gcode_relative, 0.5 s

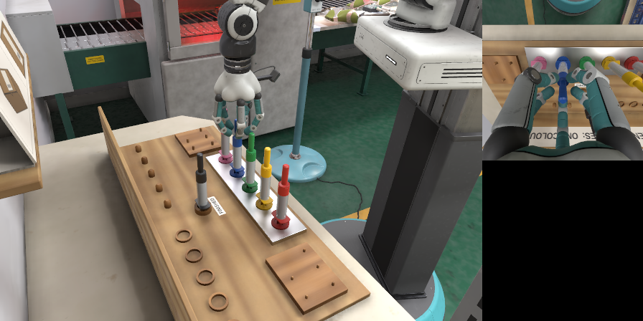R 501 113 158, 0 0 -100, 51 86 0, 30, tips 0 -23 146, 22 -7 147, 13 19 147, -13 19 146, -22 -7 146. Base. Camera 554 879 588, -7 -82 -56, -100 8 1

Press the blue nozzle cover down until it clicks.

G91 G1 X0.0 Y0.2 Z-60.5 A0.0 B0.0 C0.0 S30.0
